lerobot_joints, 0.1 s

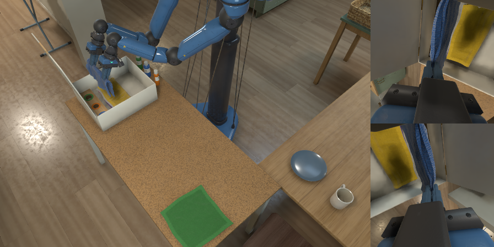R joints 13 22 108 6 -102 -100, 614 -314 276, 47 0 -88, 88 0 47, 7. L joints -42 42 71 -19 -92 -52, 614 -170 277, 47 0 -88, -88 0 -47, 7. Torso joints 738. Base. Camera 959 1030 1408, -35 -48 -81, -79 61 -2
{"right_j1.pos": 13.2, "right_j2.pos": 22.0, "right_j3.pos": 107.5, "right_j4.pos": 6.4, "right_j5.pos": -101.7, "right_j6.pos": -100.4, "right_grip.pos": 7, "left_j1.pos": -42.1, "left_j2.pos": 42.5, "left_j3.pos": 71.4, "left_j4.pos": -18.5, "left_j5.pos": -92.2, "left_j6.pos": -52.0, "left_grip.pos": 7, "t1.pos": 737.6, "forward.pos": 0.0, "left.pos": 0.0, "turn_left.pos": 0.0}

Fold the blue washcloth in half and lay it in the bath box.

{"right_j1.pos": 13.1, "right_j2.pos": 22.0, "right_j3.pos": 107.5, "right_j4.pos": 6.3, "right_j5.pos": -101.7, "right_j6.pos": -100.1, "right_grip.pos": 5, "left_j1.pos": -42.0, "left_j2.pos": 42.4, "left_j3.pos": 71.6, "left_j4.pos": -18.5, "left_j5.pos": -92.2, "left_j6.pos": -52.3, "left_grip.pos": 5, "t1.pos": 737.6, "forward.pos": -0.1, "left.pos": -0.4, "turn_left.pos": 0.0}
